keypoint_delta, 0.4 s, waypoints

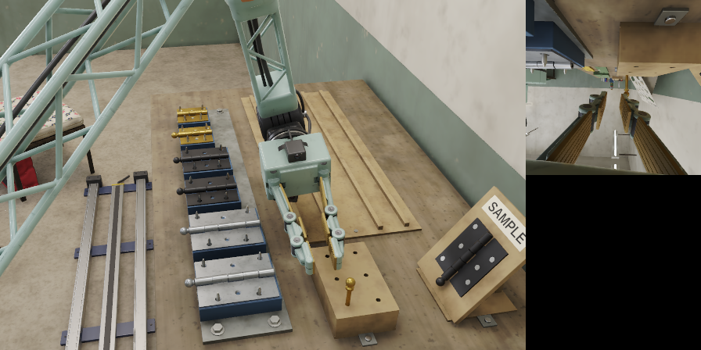R 93 558 613, 16 17 -97, 98 -11 14, 30. Base. Camera 659, 0 56 83, 100 -1 0

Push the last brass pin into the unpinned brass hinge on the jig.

R529518495505470495505480499 B500500500
